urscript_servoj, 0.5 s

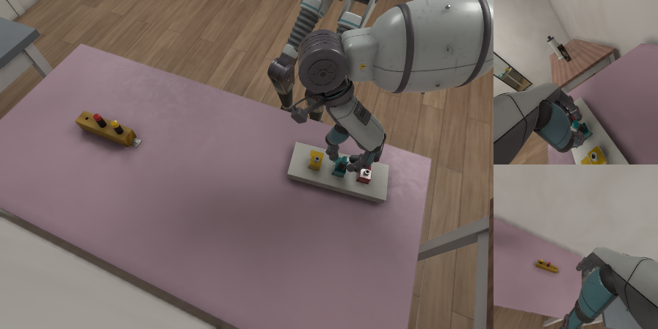R joints 105 64 -40 124 -106 102 -132, 625 -309 409, 0 0 -100, 100 0 0, 119, tips 21 -14 152, 30 130 154, 6 130 155. L joints 120 58 -104 113 71 -112 157, 632 378 82, 0 0 -100, 21 -98 0, 23, tips 22 -36 154, 34 -80 155, 9 -79 154. Torso joints 408. Camera 1023 396 648, -37 -29 -88, -60 80 -1
servoj([1.8309, 1.1201, -0.7028, 2.1569, -1.8547, 1.7766, -2.2964]) # right
rq_move(0) # right
set_thumb([0.021, -0.014, 0.152]) # right
set_index([0.030, 0.130, 0.154]) # right
set_middle([0.006, 0.130, 0.155]) # right
servoj([2.0903, 1.0055, -1.8103, 1.9707, 1.2334, -1.9509, 2.7387]) # left
rq_move(205) # left
set_thumb([0.022, -0.036, 0.154]) # left
set_index([0.034, -0.080, 0.155]) # left
set_middle([0.009, -0.079, 0.154]) # left
set_torso([0.408])

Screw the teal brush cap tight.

servoj([2.0920, 1.0110, -1.8151, 1.9791, 1.2105, -1.9395, 2.6975]) # left
rq_move(255) # left
set_thumb([0.021, -0.046, 0.154]) # left
set_index([0.034, -0.070, 0.155]) # left
set_middle([0.009, -0.070, 0.155]) # left
